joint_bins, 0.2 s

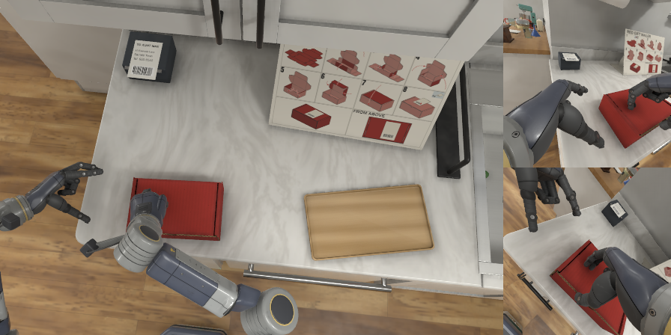R joints 2 69 -58 81 38 -93 42, 534 57 1005, -9 -3 -100, 95 31 -9, 59, tips 15 10 124, 23 84 125, 7 84 125, -10 40 66, -22 39 59. L joints 46 41 -33 84 72 -75 9, 578 207 1010, 4 -75 -66, -99 6 -13, 96, tips 15 12 123, 24 -104 125, 6 -106 126, -10 -40 66, -22 -39 60. Torso joints 580. Base. Camera 381 -195 1990, 30 3 -95, 11 -99 1

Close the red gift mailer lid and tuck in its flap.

128 128 128 128 128 128 128 152 128 129 128 128 128 128 128 127 128 128 128 128 128 128 128 128 128 128 129 128 128 128 255 128 127 128 128 130 128 128 129 128 128 128 128 128 128 128 128 128 128 128
